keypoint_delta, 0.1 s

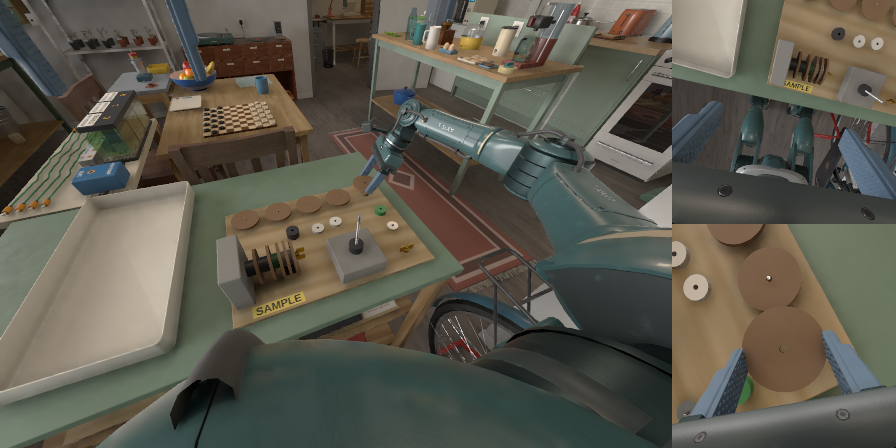R 93 410 565, -46 89 -5, -10 1 100, 69. L -196 59 254, 0 100 0, 93 0 37, 110. Base. Head -22 46. Camera 483, 0 73 69, 100 0 0

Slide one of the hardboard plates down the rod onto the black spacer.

R492462468512500493492500478 L500500500 B500500500 E500500
